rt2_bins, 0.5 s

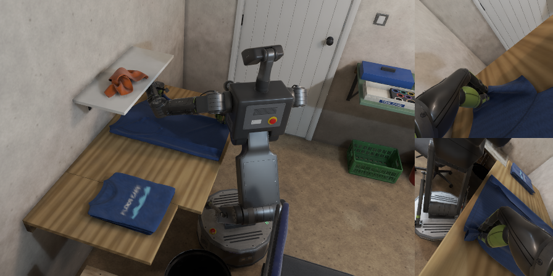R 306 70 34, 3 -3 -100, -86 52 -4, 0, tips 14 39 124, 22 51 126, 2 49 125, -13 47 121, -28 49 109. L 618 422 53, 26 -9 -96, -84 47 -27, 0, tips 14 -41 125, 22 -52 126, 4 -49 126, -13 -47 122, -28 -49 109. Base. Camera -1285 633 1327, 73 -21 -65, -22 -97 7

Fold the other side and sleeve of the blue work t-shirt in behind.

0 119 134 138 122 118 128 255 128 128 128 128 128 128 128 126 127 128 128 128 128 128 128 101 145 152 110 100 127 255 128 128 128 128 128 128 128 128 128 128 128 128 128 128 128 128 128 128
